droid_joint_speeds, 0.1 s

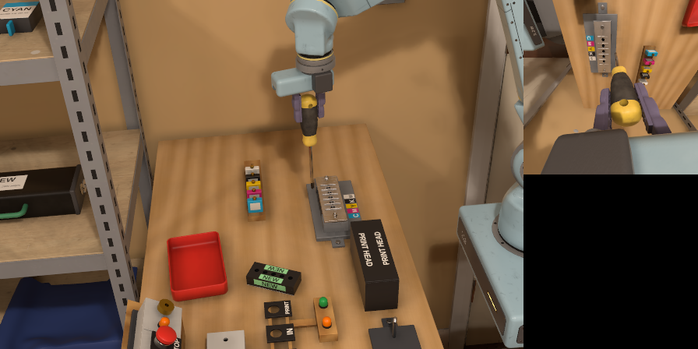R joints 42 13 37 105 -30 77 -127, 474 -84 1098, -1 0 -100, 97 23 -1, 31. Torso joints 496. Base. Camera 592 1047 1755, -1 -82 -57, -100 5 -7

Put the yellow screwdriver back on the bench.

[-0.21, 0.30, -0.48, -0.51, -0.08, 0.24, 1.64, 0.70, 0.000, 0.000, 0.000, 0.00]
